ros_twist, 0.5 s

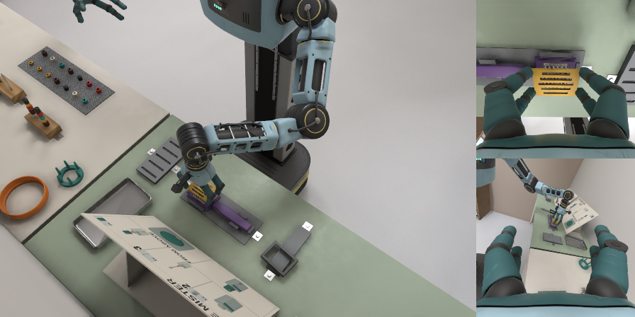R 340 -313 1146, 21 97 -15, 89 -12 43, 112, tips 19 -66 131, 19 66 131, -19 66 131, -19 -66 131. L 519 205 918, -1 -2 -100, 2 -100 2, 65, tips 19 41 131, 19 -40 131, -19 -40 131, -19 41 131. Base. Camera 891 668 1920, -42 -37 -83, -63 78 -3

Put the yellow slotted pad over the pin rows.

right_twist: {linear: {x: 0.000, y: 0.000, z: 0.000}, angular: {x: 0.00, y: 0.00, z: 0.00}}
right_gripper: {position: 0.112}
right_thumb: {thumb_x: 0.000, thumb_y: 0.000, thumb_z: 0.000}
right_index: {index_x: 0.000, index_y: 0.000, index_z: 0.000}
right_middle: {middle_x: 0.000, middle_y: 0.000, middle_z: 0.000}
right_ring: {ring_x: 0.000, ring_y: 0.000, ring_z: 0.000}
left_twist: {linear: {x: 0.000, y: 0.004, z: -0.010}, angular: {x: 0.00, y: 0.00, z: -0.02}}
left_gripper: {position: 0.050}
left_thumb: {thumb_x: 0.000, thumb_y: 0.000, thumb_z: 0.000}
left_index: {index_x: 0.000, index_y: 0.000, index_z: 0.000}
left_middle: {middle_x: 0.000, middle_y: 0.000, middle_z: 0.000}
left_ring: {ring_x: 0.000, ring_y: 0.000, ring_z: 0.000}
cmd_vel: {linear: {x: 0.000, y: 0.000}, angular: {z: 0.000}}
